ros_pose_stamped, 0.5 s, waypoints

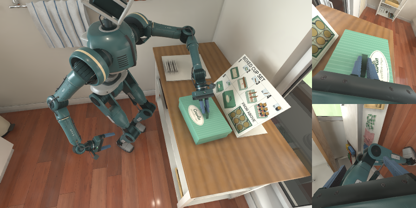R 105 -315 608, 40 77 -50, -17 -47 -86, 110. L 612 1 891, 51 -58 -64, -73 -68 3, 15. Base. Camera 604 -595 1616, -29 55 -78, 89 46 0
right_pose: {position: {x: 0.1049, y: -0.3148, z: 0.6077}, orientation: {x: -0.847, y: 0.178, z: -0.137, w: 0.482}}
right_gripper: {position: 0.1100}
left_pose: {position: {x: 0.6122, y: 0.0007, z: 0.8909}, orientation: {x: 0.833, y: -0.355, z: 0.384, w: 0.182}}
left_gripper: {position: 0.0154}
base: {forward: 0.0000, left: 0.0000, turn_left: 0.000}

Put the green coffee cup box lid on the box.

right_pose: {position: {x: 0.1048, y: -0.3148, z: 0.6078}, orientation: {x: -0.847, y: 0.178, z: -0.137, w: 0.482}}
left_pose: {position: {x: 0.6124, y: 0.0003, z: 0.8791}, orientation: {x: 0.829, y: -0.358, z: 0.392, w: 0.179}}
left_gripper: {position: 0.0069}
